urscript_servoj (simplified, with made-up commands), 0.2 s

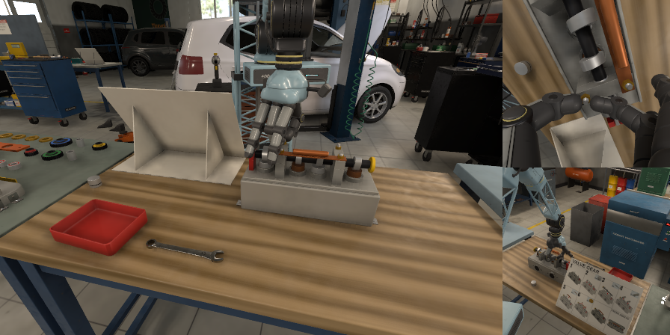R joints 8 34 -4 112 4 34 33, 659 -122 158, 1 0 -100, 66 -75 1, 9, tips 0 -17 157, 30 99 174, 0 15 160, -30 105 172. Torso joints 579. Base. Camera 1221 -312 394, -87 16 -47, 18 98 0
servoj([0.1471, 0.5867, -0.0681, 1.9552, 0.0702, 0.5900, 0.5824])
rq_move(240)
set_thumb([0.000, -0.017, 0.157])
set_index([0.030, 0.099, 0.174])
set_middle([0.000, 0.015, 0.160])
set_ring([-0.030, 0.105, 0.172])
set_torso([0.579])
set_base([0.000, 0.000, 0.0000])

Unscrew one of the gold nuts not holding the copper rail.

servoj([0.0624, 0.5931, -0.1734, 1.9530, 0.1740, 0.6000, 0.9050])
rq_move(233)
set_thumb([0.000, -0.019, 0.157])
set_index([0.030, 0.115, 0.164])
set_middle([0.000, 0.016, 0.160])
set_ring([-0.030, 0.119, 0.163])
set_base([0.000, 0.000, 0.0002])
